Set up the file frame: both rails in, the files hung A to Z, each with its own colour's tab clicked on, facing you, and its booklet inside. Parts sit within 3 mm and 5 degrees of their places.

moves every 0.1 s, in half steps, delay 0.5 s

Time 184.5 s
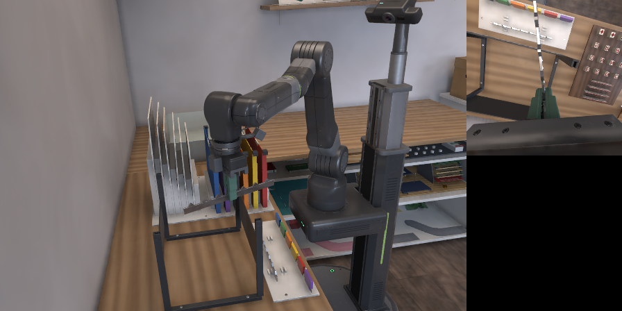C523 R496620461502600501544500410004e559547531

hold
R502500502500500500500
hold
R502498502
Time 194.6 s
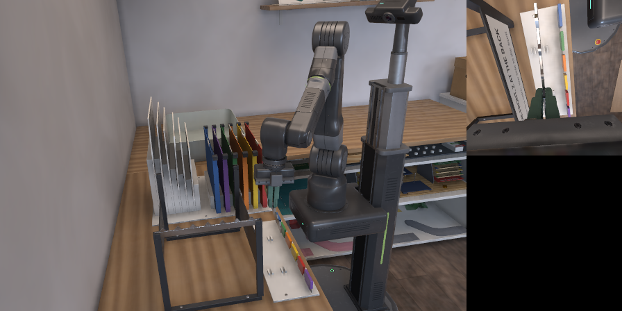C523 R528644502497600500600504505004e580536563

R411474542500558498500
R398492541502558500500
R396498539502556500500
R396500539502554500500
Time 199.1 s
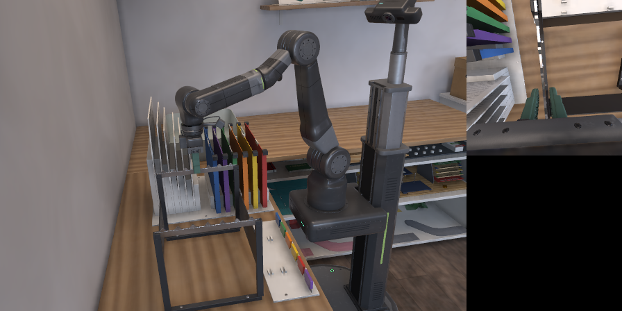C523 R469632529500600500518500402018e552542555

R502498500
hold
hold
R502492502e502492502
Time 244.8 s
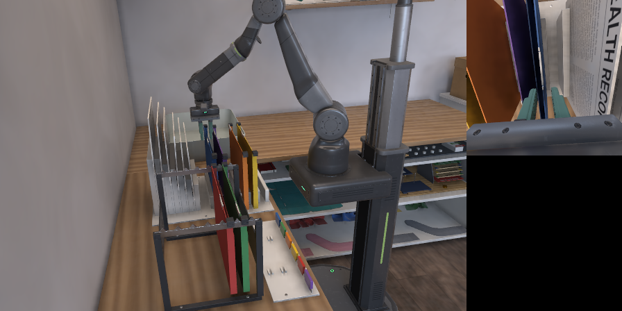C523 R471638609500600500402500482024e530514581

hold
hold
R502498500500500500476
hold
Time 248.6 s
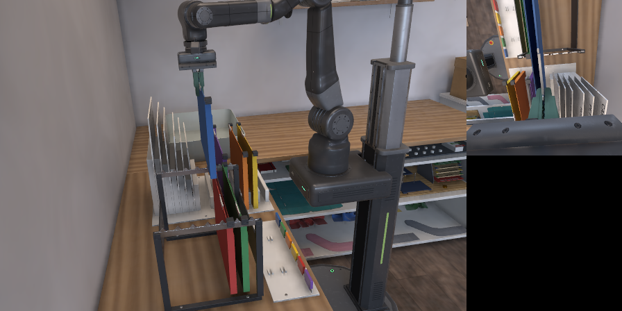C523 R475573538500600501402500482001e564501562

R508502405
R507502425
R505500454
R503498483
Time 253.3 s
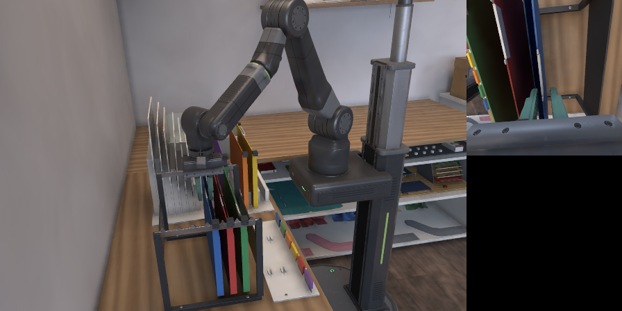C523 R478638494500600500402500482019e539519529

R542490598
R543498602
R543502602
R543502602
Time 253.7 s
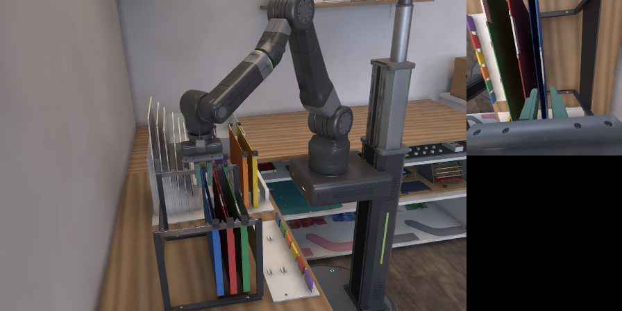C523 R479622496500600500402500482019e547512537

R542502600
R543502602500500500504
R541504602
R539504602
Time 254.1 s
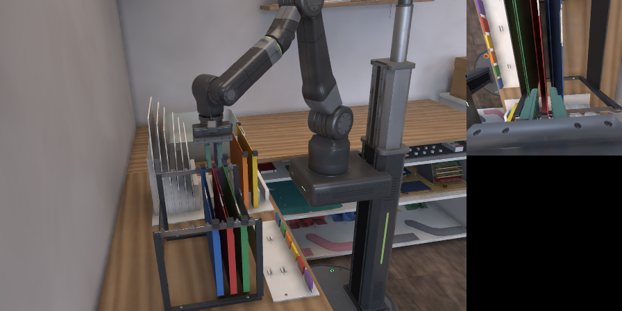C523 R487620516500600500402500482019e555505549

R536504601
R536504601
R536506601
R535506603
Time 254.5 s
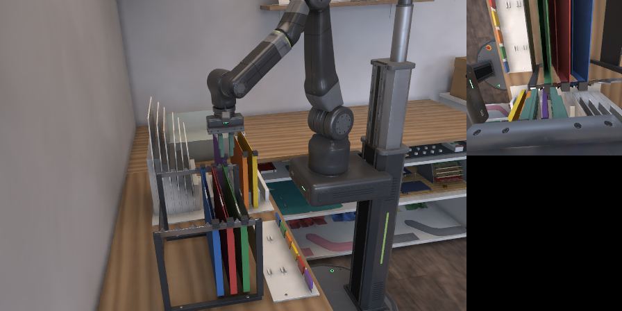C523 R495621535500600500402500482019e562502557

R534504601
R531504596
R526504578
R520504557
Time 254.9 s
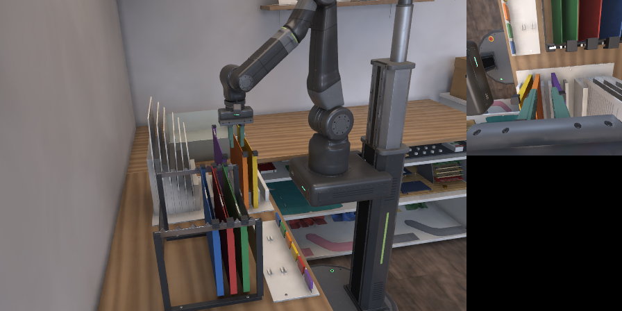C523 R503622559500600499402500482023e572500567

R508502529
R502500510
hold
hold
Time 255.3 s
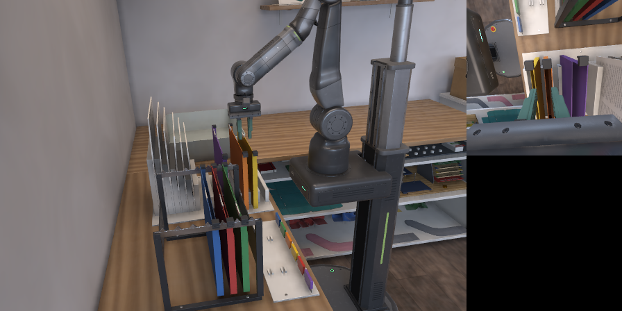C523 R510623577500600499402500482023e575499570

hold
hold
R500500498
R497502496
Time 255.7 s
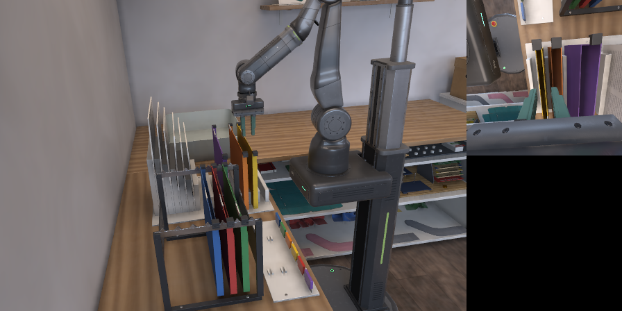C523 R512623585500600500402500482023e576499571

hold
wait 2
R498504521
R495512546
R489524569500502500500
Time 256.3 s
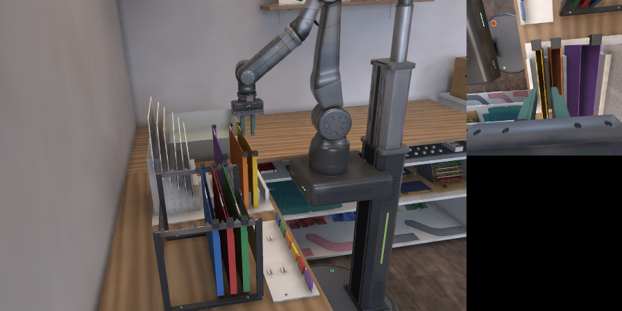C523 R512624585500600500402500482023e576499571

R487536578
R491554557
R495566527
R499562506
R500546500
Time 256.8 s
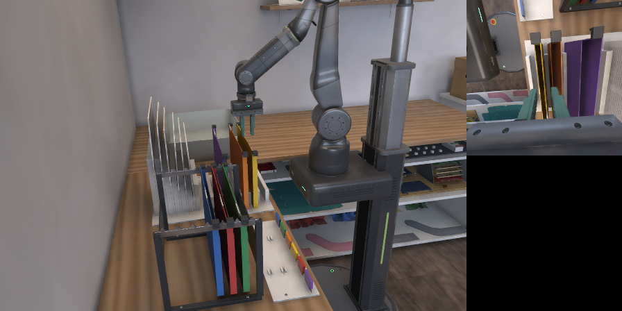C523 R511625589500600500402500482023e573500572

R502524498
hold
R502500500
hold
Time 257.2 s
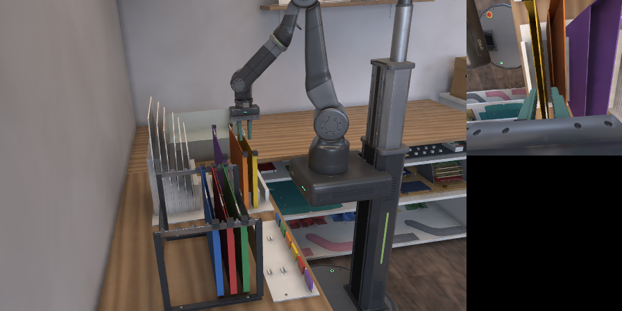C523 R509637601500600499401500483023e554503577

R502500500500500500476
hold
hold
hold
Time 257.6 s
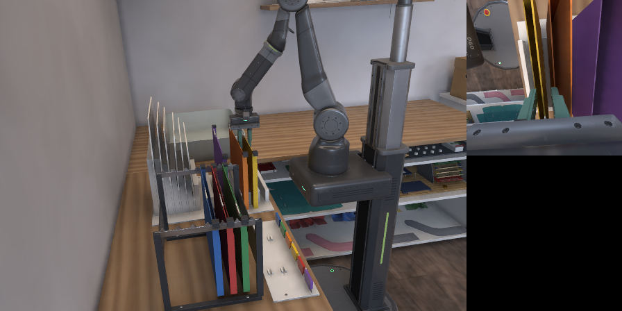C523 R509642601500600500401500483023e551504577

hold
hold
R500494500
R500476500
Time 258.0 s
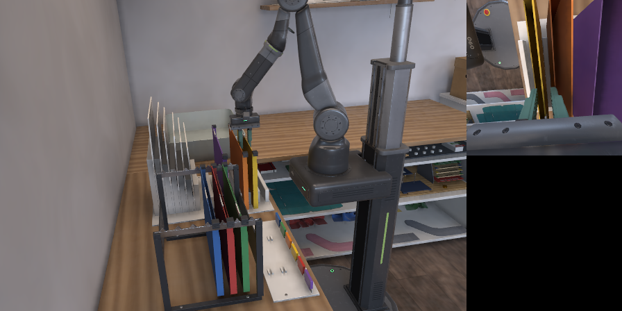C523 R509642601500600500401500483010e551504577

R500454500
R502424500
R502400500
R502388500
R502388498
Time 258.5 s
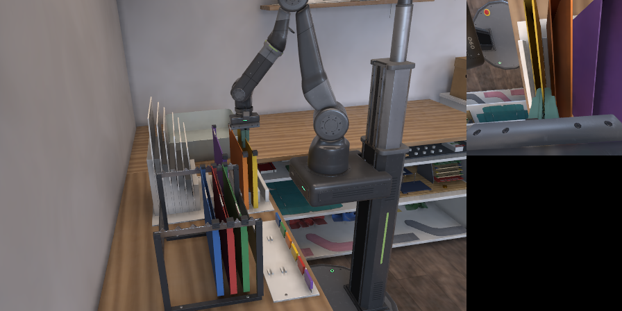C523 R509641601500600500401500483001e551504577

R500388498
R500388500
R500388500
R500390498
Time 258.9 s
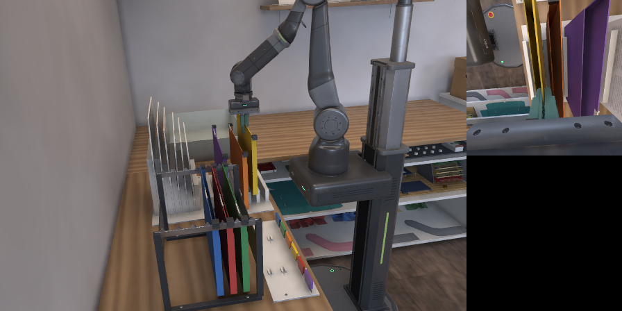C523 R509624601500600500401500483001e566501574

R496392493
R492396479
R480414453
R471438426
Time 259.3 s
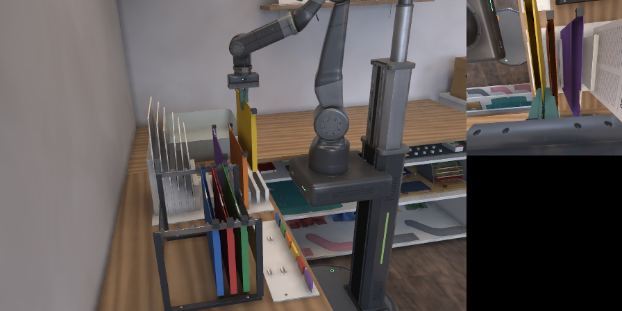C523 R509597601500600500401500483001e587499571

R465468405
R461490398
R458502394
R458506394
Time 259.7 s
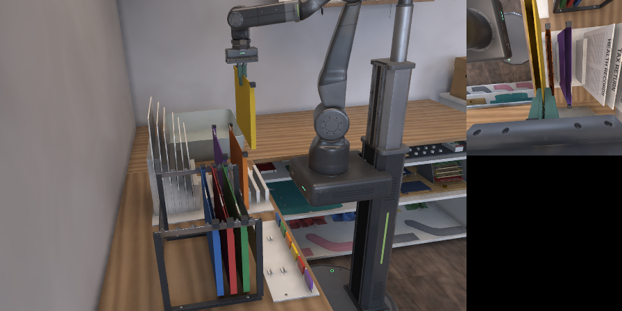C523 R507575596500600500401500483001e594500570

R460506394
R460504394
R460504394
R458506394
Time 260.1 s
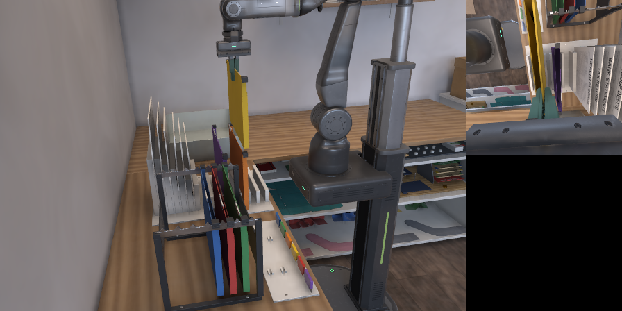C523 R500571576500600501401500483001e591499572

R458506394
R460504394
R460504394
R460504394
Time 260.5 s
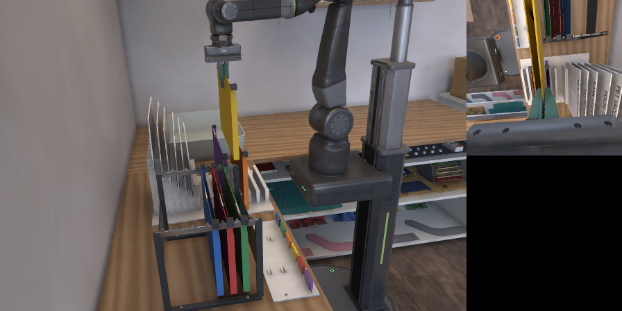C523 R492572553500600500401500483001e581499570

R460506394
R465506395
R469504394
R473504393
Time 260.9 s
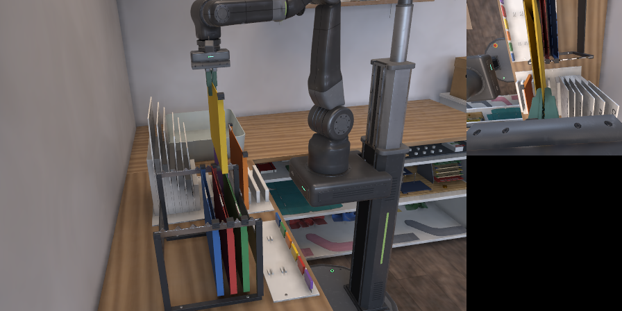C523 R484572534500600500401500483001e572500565

R477504393
R482504398
R487502417
R493502442
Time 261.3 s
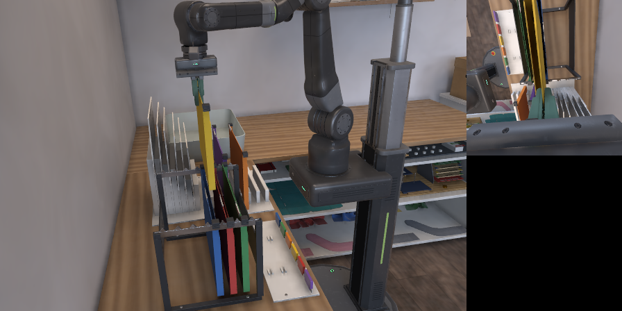C523 R476573511500600500401500483001e560503554

R496500472
hold
hold
hold
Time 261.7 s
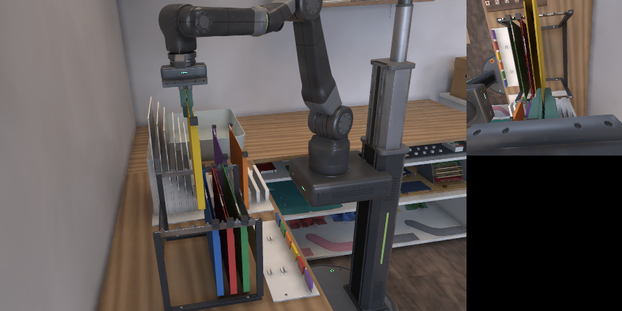C523 R471574488500600500401500483001e550509540

hold
hold
R503496505
hold
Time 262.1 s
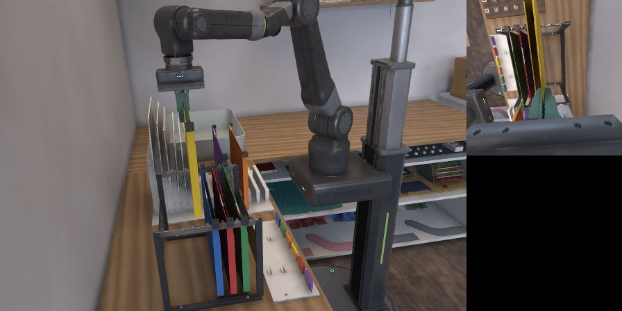C523 R471574482500600500401500483001e547512535

R503496505
hold
R503498504
hold
R503510504
R503530504
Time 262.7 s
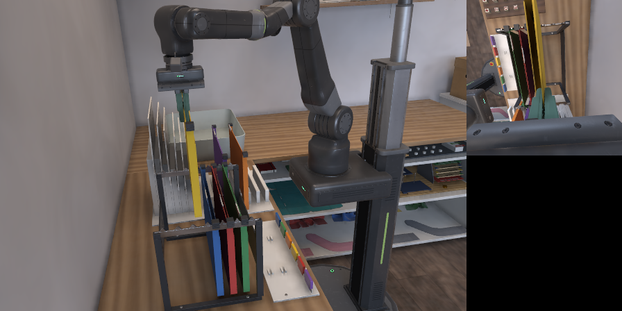C523 R471574483500600500401500483001e547512535

R502556502
R502582502
R502600502
R503606504
R503606504
R505608503
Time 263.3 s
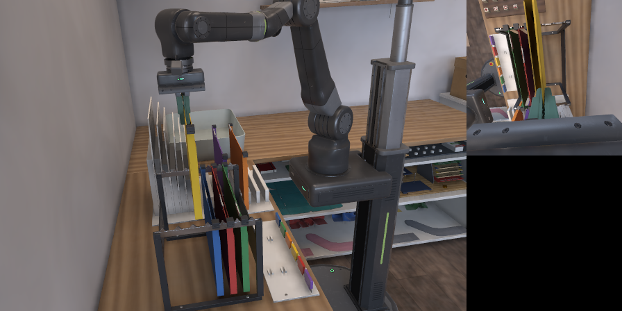C523 R471577483500600500401500483001e547512535

R502606502
R502606502
R502598502
R503582504
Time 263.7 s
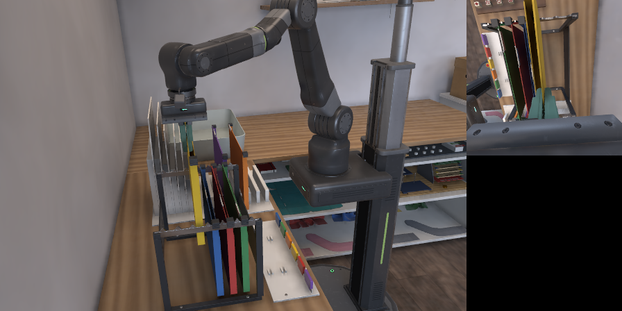C523 R471601483500600500401500483001e544515532

R503562504
R503546504
R502526502
R502510502
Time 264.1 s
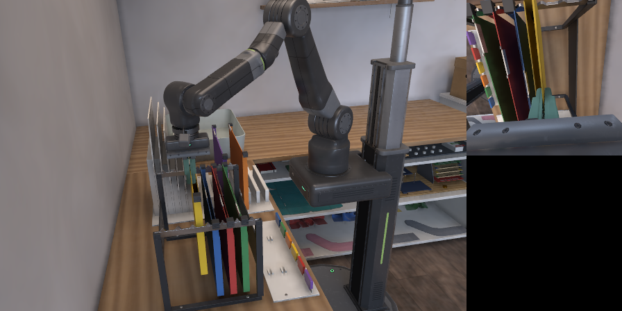C523 R471621483500600500401500483001e539519528

R502500502500500500518
hold
R500498502
hold
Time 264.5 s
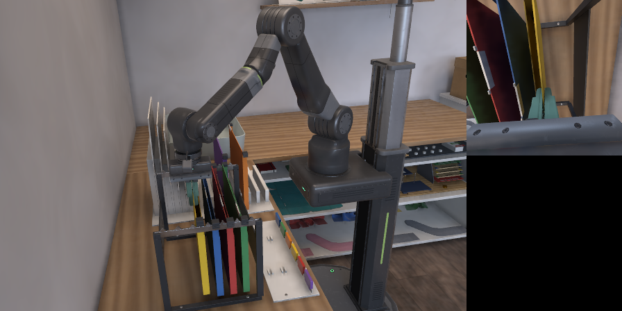C523 R471637483500600500401500483001e535524523

hold
hold
hold
hold
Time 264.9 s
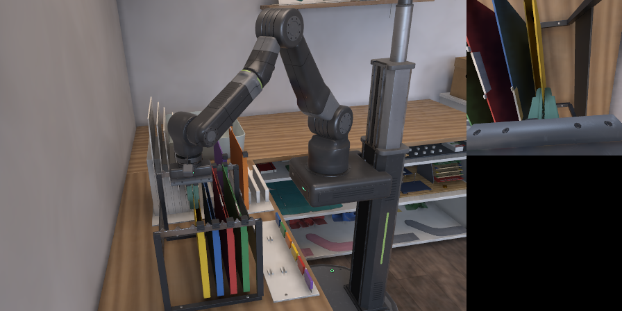C523 R471638483500600500401500483006e535524523

R503478504
R503452504
R503422505
R503410516
R508432551
R513468587
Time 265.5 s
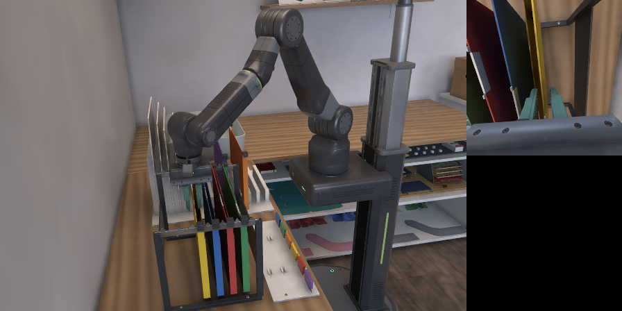C523 R471636483500600500401500483019e535524523

R517490607
R518498609
R518502611
R518502611
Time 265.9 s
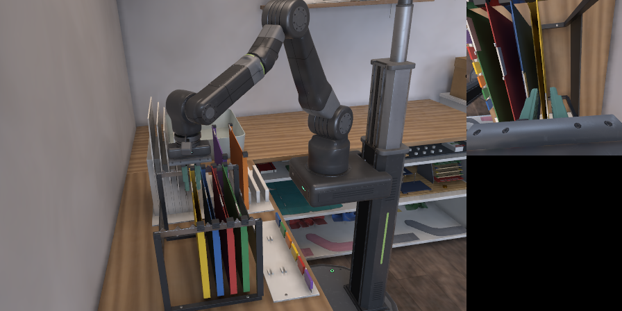C523 R472621487500600500401500483019e541517530

R518502611
R518502609500500500504
R518502609
R518504609
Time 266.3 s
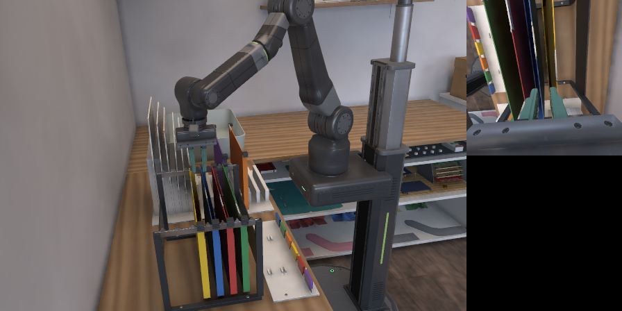C523 R475620510500600500401500483019e545511542

R518504609
R518504609
R520504608
R520504608
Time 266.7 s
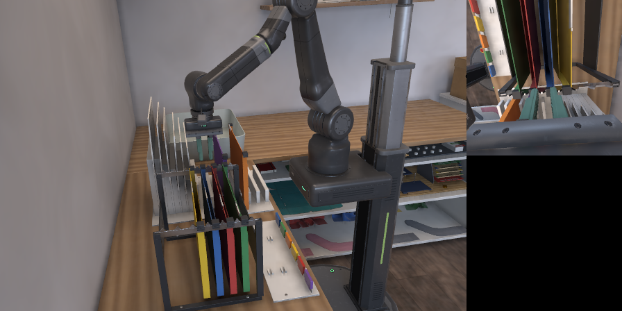C523 R478621530500600499401500483019e548507550

R520506608
R518506602
R514504583
R510502559
